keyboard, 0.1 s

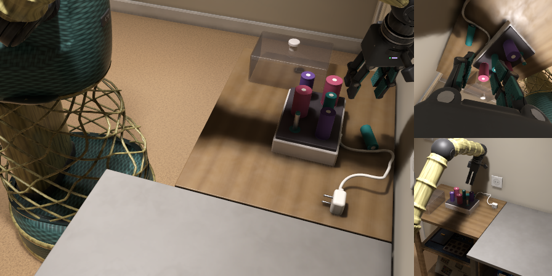R 329 527 739, -5 95 31, -100 -3 -6, 45. Camera 700, 1 68 74, 100 -2 0

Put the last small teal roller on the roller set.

> d11 r4 k4 e1
